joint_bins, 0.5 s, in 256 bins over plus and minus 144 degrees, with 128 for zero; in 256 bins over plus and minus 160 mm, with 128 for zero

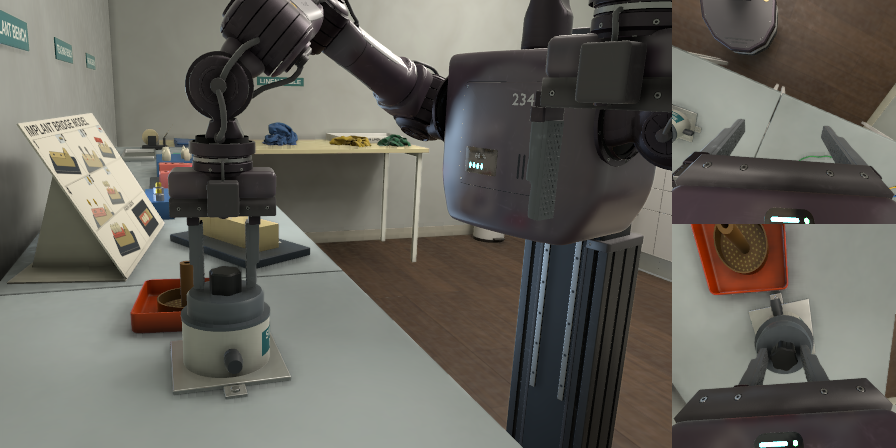R joints 119 0 -123 64 -73 40 87, 573 -19 105, 0 0 -100, -91 42 0, 46. L joints -14 142 22 100 -78 49 123, 449 352 230, 0 0 -100, 0 100 0, 110. Torso joints 625. Base. Camera 829 549 310, -57 -79 -23, -81 58 2

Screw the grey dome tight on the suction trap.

134 125 124 126 128 136 127 254 128 128 128 128 128 128 128 255 128 128 128 128
